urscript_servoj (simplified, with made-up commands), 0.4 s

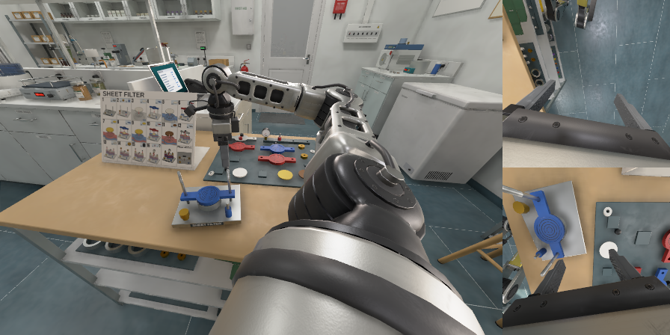R joints 110 86 -97 107 -85 102 -13, 359 -431 939, 0 1 -100, 57 -82 -1, 81. L joints 136 40 -99 82 123 -115 47, 406 224 1171, 0 0 -100, 0 100 0, 110. Torso joints 323. Base. Head -62 36. Camera 81 -77 1212, 38 -71 -59, -88 -47 0
right: servoj([1.9149, 1.4975, -1.6959, 1.8687, -1.4760, 1.7721, -0.2318])
right: rq_move(67)
left: servoj([2.3706, 0.7023, -1.7193, 1.4334, 2.1509, -2.0106, 0.8196])
left: rq_move(0)
set_torso([0.323])
set_base([0.000, 0.000, 0.0000])
set_head([-1.0824, 0.6294])

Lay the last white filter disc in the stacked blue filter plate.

right: servoj([1.8049, 1.5679, -1.7384, 1.7098, -1.5576, 1.6366, -0.4919])
set_base([0.000, 0.000, 0.0002])
